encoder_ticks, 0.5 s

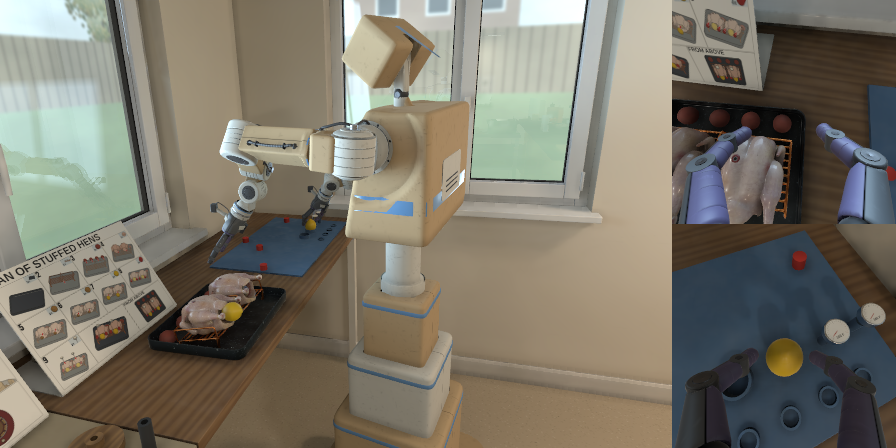R joints 34 28 -9 56 -29 -49 136, 579 -473 59, 55 -16 -82, -28 -96 0, 59, tips 0 -38 146, 0 37 146. L joints 95 2 -121 77 -64 -22 -82, 538 162 152, 51 19 -84, 35 -94 0, 76, tips 0 46 146, 0 -46 147. Torso joints 587. Base. Camera -365 1121 659, 43 -84 -32, -89 -45 -3
2430,2366,1943,2688,1724,1494,3595,59,0,-38,146,0,37,146,3131,2071,666,2923,1314,1799,1112,76,0,46,146,0,-46,147,587,0,0,2048

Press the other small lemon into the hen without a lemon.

2430,2361,1928,2659,1753,1522,3578,51,0,-32,146,0,31,146,3131,2070,666,2923,1314,1799,1112,76,0,47,147,0,-47,146,587,0,0,2048
